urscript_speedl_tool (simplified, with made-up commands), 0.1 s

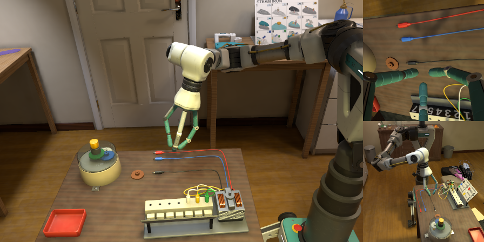R -46 617 770, -28 94 -20, 80 12 -59, 22, tips 0 -17 199, 15 9 199, -15 8 199. Camera 719, -2 56 83, 100 4 0

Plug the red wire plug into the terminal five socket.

speedl(in_tool([0.099, -0.062, 0.041, 0.67, 0.00, -0.91]), a=5)
rq_move(223)
set_thumb([0.000, 0.000, 0.000])
set_index([0.000, 0.000, 0.000])
set_middle([0.000, 0.000, 0.000])
